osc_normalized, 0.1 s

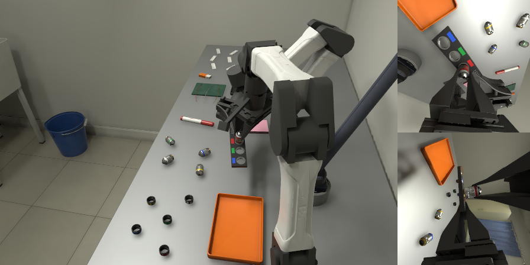R 223 -68 138, 25 94 -21, -5 23 97, 7. L 211 -29 164, 5 -23 -97, 81 -57 18, 23. Camera 153 681 687, 19 -79 -59, -98 -22 -3

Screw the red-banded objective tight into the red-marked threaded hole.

[0.000, 0.000, 0.000, 0.000, 0.000, 0.000, 1.00, 0.000, 0.000, 0.000, 0.015, -0.074, -0.316, 0.66]
